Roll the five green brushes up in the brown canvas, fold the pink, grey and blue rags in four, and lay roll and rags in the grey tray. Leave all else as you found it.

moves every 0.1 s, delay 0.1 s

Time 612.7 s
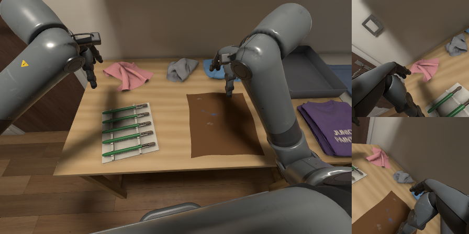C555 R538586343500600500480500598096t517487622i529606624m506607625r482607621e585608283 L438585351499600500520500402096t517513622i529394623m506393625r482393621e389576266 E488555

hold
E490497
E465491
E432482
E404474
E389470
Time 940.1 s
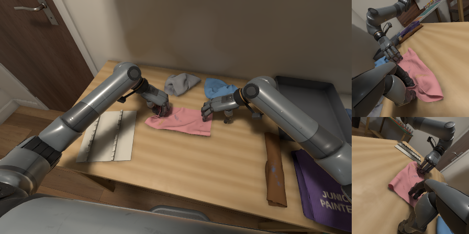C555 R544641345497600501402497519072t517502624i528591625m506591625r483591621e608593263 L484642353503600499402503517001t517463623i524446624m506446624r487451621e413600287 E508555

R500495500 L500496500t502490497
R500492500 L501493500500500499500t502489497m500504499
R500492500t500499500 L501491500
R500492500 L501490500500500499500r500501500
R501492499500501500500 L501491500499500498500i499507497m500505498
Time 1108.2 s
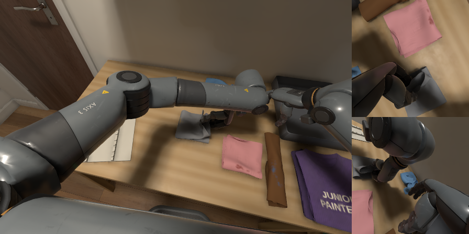C555 R584616333499600502457497590072t517502624i528591625m506591624r484591621e624583226 L531636337416554504446416503017t517470623i525436624m506438624r486437621e476570313 E508555

L506499498
L510498498i500501500
L514497498
L517496497
L518493496e519491493
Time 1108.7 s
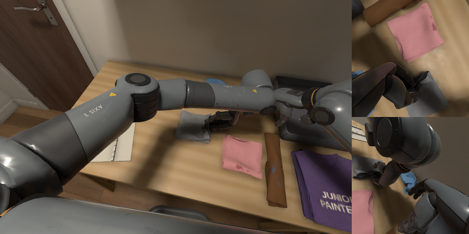C555 R584616333499600502457497590072t517502624i528591625m506591624r484591621e624583226 L538635335416554504446416503019t517471623i525436625m506436625r486435621e483569310 E508555

L516488498500500497500e511484499
L512484500500500493500e499480507
L505477503500498489500e481478515
L500472504499496487500e473481518
L498480503499497491500e480490512
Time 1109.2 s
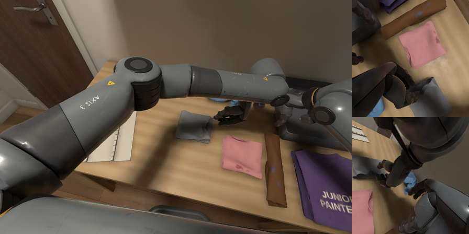C555 R584616333498600503457497590072t517502624i528591625m506591624r483591621e624583226 L543624336425566501434425502019t517471623i525436625m506436625r486435621e480559314 E508555

Le491499503
hold
hold
L488493508501496494500t500503500i500497500m500497500r500497500
L476485516501492488500t500504500i500495500m500495500r500495500
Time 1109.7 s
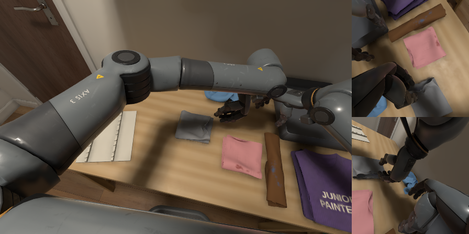C555 R584616333498600503457497590072t517502624i528591625m506591624r484591621e623583226 L541622337429571499429429499020t517472623i525435625m506435625r486435621e473558317 E508555

L471482520501491485500t500504500m500496500
L472483519501491485500
L473484518501491486500
L474485518501490487500
L473489518502490488500e456499497
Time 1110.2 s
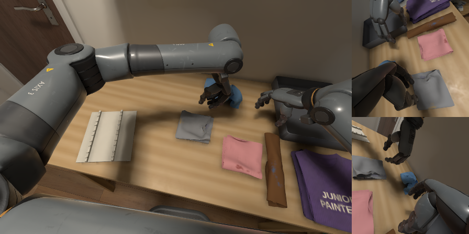C555 R584616333498600503457497590072t517502624i528591625m506591624r484591621e624583226 L527614347452587491414451484028t517475623i526431625m506431625r485430621e445558321 E508555

L473494518503490489500
L473496518504490489500
L473497517504490490500
L473497517504490490500
L473497517504490489500
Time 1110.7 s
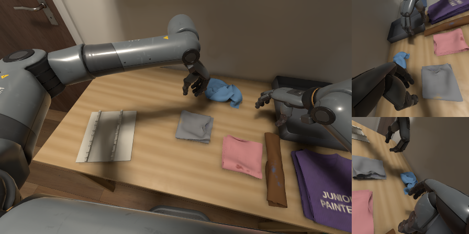C555 R584615333498600503457497590072t517502624i528591625m506591624r484591621e624583226 L513611357473596491411472464028t517475623i526431625m506431625r485430621e423560316 E508555

L473497517503490489500
L472497517504490490500
L469498518505490491500
L465500519505491491500e469498479
L462501519505491491500
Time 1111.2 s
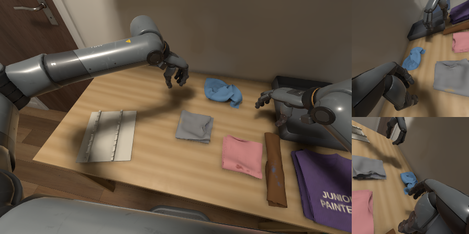C555 R584615333498600502457497590072t517502624i528591625m506591624r484591621e624583226 L497610367494600496416493446028t517475623i526431625m506431625r485430621e406561306 E508555

L465500518506491492500
L479500510504495495500
L493500503
hold
hold
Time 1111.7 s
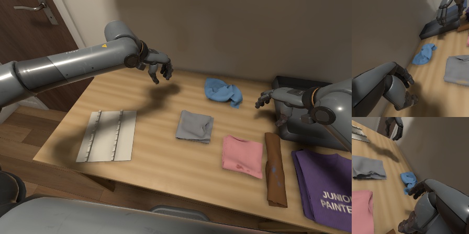C555 R584615333499600502457497590072t517502624i528591625m506591624r484591621e624583226 L488610372502600501420502440028t517475623i526431625m506431625r485430621e399560300 E508555

hold
hold
R496505507500506500500t500506500i500496500m500494500r500495500 L511506489500503500500t500505500i500495500m500495500r500495500
R492509515500511500500t500511500i499490500m500489500r501490500 L523512478500507500500t500511500i501489500m500489500r499490500
R490510518500513500500t500503500i500499500m500499500r500495500 L527514474500508500500t500516500i501485500m500485500r499485500
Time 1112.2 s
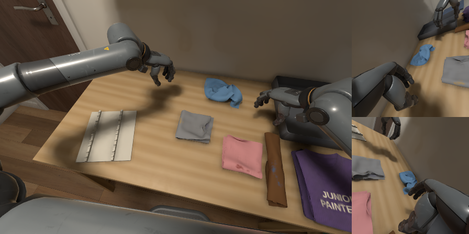C555 R583617336499600502465497594063t517507624i527586625m506586625r484586621e623585230 L493613367502600501417502444037t517480623i526426625m506426625r485426621e400562300 E508555

R489510519500513500500t501507500i500497500m500499500r500495500 L526514474500508500500t500518500i502483500m500484500r498483500
R488510518500513500500t500503500i500497500m500496500r500497500 L526514473500509500500m500488500
R489509517500513500500t500504500i500497500m500495500 L525514474500509500500
R489509517501513500500i500496500m500496500 L525514474500509500500
R490510518501512500500t500503500i500499500m500500499 L525514474500508500500
